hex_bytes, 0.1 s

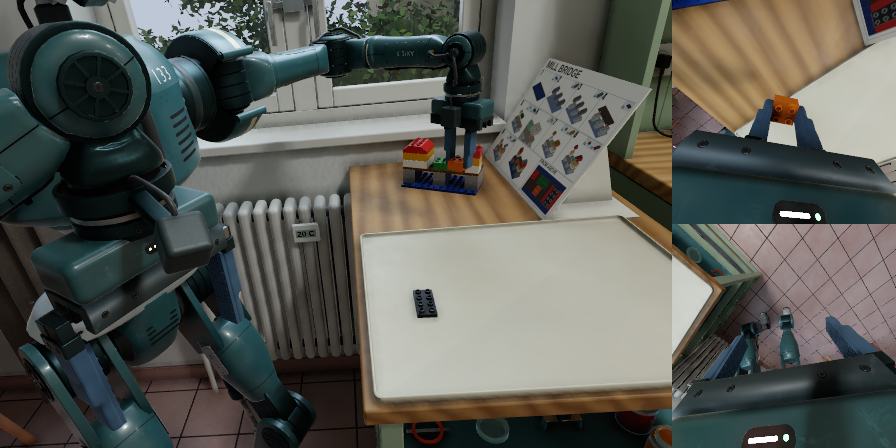R -148 239 253, 0 100 0, -53 0 -85, 110. L 222 318 830, 0 100 -1, 66 0 -75, 30. Base. Camera 1315, -4 47 88, 100 9 0

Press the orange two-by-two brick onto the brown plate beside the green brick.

8008008008008008000008F174F7DE807803768FCD800800800
